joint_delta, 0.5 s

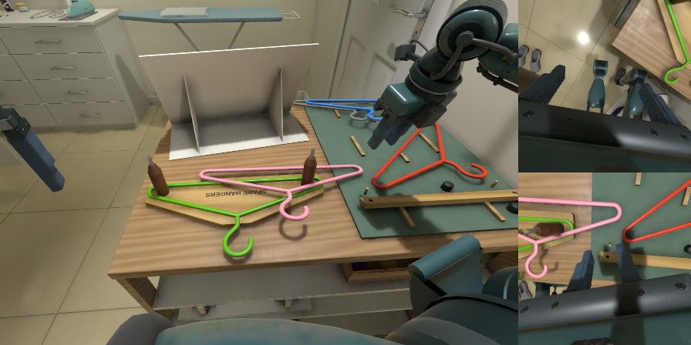R joints 107 94 -89 122 -87 94 31, 359 -418 157, 24 1 -97, -6 -100 -2, 34. L joints 122 44 -95 111 118 -98 68, 380 165 239, 0 0 -100, 0 -100 0, 110. Torso joints 258. Base. Head -24 43. Camera 105 -34 431, 67 -30 -68, -41 -91 0

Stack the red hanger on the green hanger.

R523284462553527502876500 B500500500 E501500
